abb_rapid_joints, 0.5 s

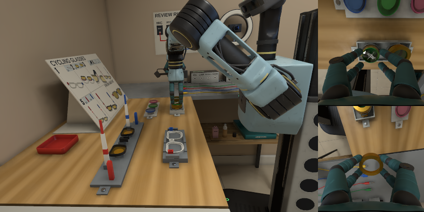R joints 119 51 -89 100 -67 109 -132, 434 -220 126, 0 0 -100, 100 9 0, 37, tips 19 -26 131, 19 27 131, -19 28 131, -19 -27 131. L joints 135 13 -112 100 -47 77 -5, 382 -7 59, 0 0 -100, 22 -98 0, 35, tips 19 26 131, 19 -26 131, -19 -26 131, -19 26 131. Torso joints 456. Base. Camera 211 766 290, 30 -90 -31, -95 -29 -6
T_ROB_R: MoveAbsJ [118.5,51.1,-88.8,100.4,-67.4,108.9,-131.9], vmax, fine, tool0;
T_ROB_R: g_MoveTo 37.0;
T_ROB_R: Set_thumb [18.7,-26.3,130.8];
T_ROB_R: Set_index [18.6,26.9,130.8];
T_ROB_R: Set_middle [-18.6,27.9,130.8];
T_ROB_R: Set_ring [-18.6,-27.4,130.9];
T_ROB_L: MoveAbsJ [135.4,13.2,-112.0,99.7,-47.1,76.9,-4.9], vmax, fine, tool0;
T_ROB_L: g_MoveTo 35.3;
T_ROB_L: Set_thumb [18.6,25.9,131.0];
T_ROB_L: Set_index [18.6,-25.6,131.3];
T_ROB_L: Set_middle [-18.6,-25.6,131.3];
T_ROB_L: Set_ring [-18.6,25.6,131.3];
Set_torso [455.7];
Set_base [0.0,0.0,0.0];

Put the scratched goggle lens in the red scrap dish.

T_ROB_R: g_MoveTo 22.3;
T_ROB_R: Set_thumb [18.1,-14.9,128.3];
T_ROB_R: Set_index [19.6,7.0,124.8];
T_ROB_R: Set_middle [-17.6,7.9,124.8];
T_ROB_R: Set_ring [-17.6,-8.3,124.9];
T_ROB_L: MoveAbsJ [134.3,13.2,-112.9,101.0,-48.4,75.0,-4.3], vmax, fine, tool0;
T_ROB_L: g_MoveTo 35.5;
T_ROB_L: Set_thumb [18.6,26.1,131.1];
T_ROB_L: Set_index [18.6,-26.2,131.5];
T_ROB_L: Set_middle [-18.6,-26.2,131.5];
T_ROB_L: Set_ring [-18.6,25.7,131.4];
Set_base [0.2,0.2,0.0];
